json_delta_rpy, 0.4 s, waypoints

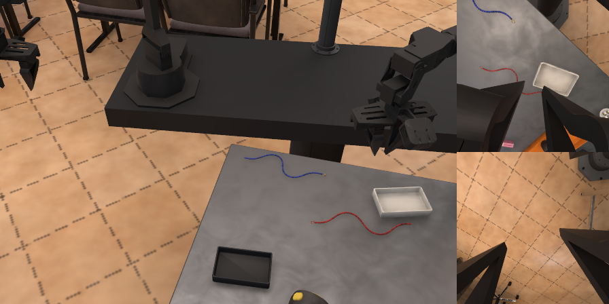R 309 -734 191, -3 -4 -100, -2 100 -4, 66. L 393 73 155, 0 2 -100, -26 97 2, 23. Camera 1063 -149 760, -72 -9 -69, -12 99 -1

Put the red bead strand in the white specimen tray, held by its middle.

{"right": {"position": {"x": 0.0, "y": 0.1, "z": 0.0}}, "left": {"position": {"x": 66.2, "y": -10.9, "z": -96.4}, "rotation": {"roll": -0.4, "pitch": 0.3, "yaw": 12.2}, "grip": 0.35}}
